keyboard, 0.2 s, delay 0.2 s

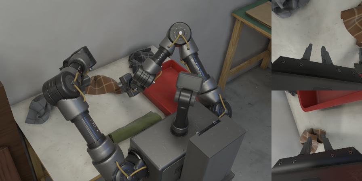R -33 1173 1248, -43 71 56, 50 70 -51, 35. L -226 1100 1088, 0 100 0, 80 0 60, 30. Base. Camera 1212, 2 69 72, 100 -3 0

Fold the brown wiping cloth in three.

R> a2 f3 w3 e1 j1 x3
